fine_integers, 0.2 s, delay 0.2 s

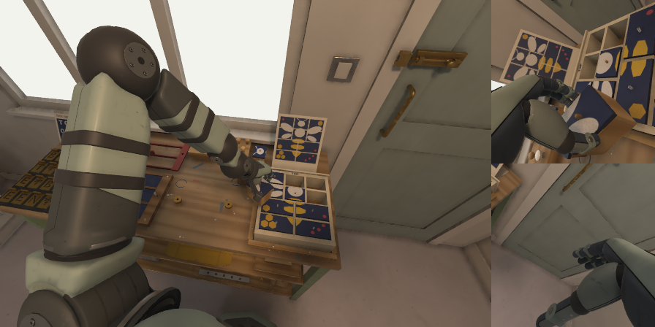R 430 -357 359, 0 0 -100, 100 0 0, 81, tips 13 -10 103, 18 89 104, 3 90 105, -11 90 102. L 499 164 175, 2 5 -100, -94 35 -1, 49, tips 13 -9 105, 20 -71 106, 5 -71 106, -8 -36 47. Base. Head 26 49. Camera 125 34 728, 59 29 -75, 44 -90 0
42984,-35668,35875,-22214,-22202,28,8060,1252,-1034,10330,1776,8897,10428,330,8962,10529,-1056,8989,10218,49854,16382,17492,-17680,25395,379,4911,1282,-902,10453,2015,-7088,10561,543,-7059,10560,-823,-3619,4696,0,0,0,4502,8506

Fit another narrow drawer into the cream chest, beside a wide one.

42977,-35751,35850,-22209,-22205,4,8060,1251,-1032,10330,1776,8896,10428,329,8961,10529,-1056,8988,10219,54443,8126,17496,-21433,22174,440,3395,1380,-2602,10253,1965,-6376,10541,521,-6132,10424,-821,-3623,4688,-2,0,0,4499,8505
